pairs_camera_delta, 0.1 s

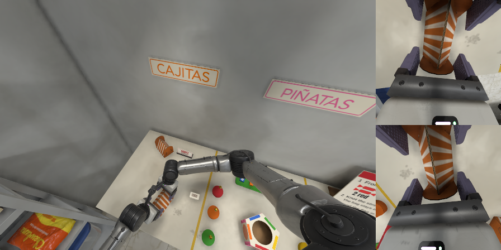R -121 363 726, -24 85 47, -82 -44 38, 75. L -170 414 678, 24 33 91, 81 44 -38, 75. Base. Camera 861, 0 -65 -76

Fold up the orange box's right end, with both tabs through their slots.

R: position x=-1 y=+1 z=+0 rotation rx=+0.0 ry=+0.0 rz=+0.0 grip=-3 | L: position x=+2 y=-2 z=+2 grip=-2 | base forward=+0 left=+0 turn_left=+0.0
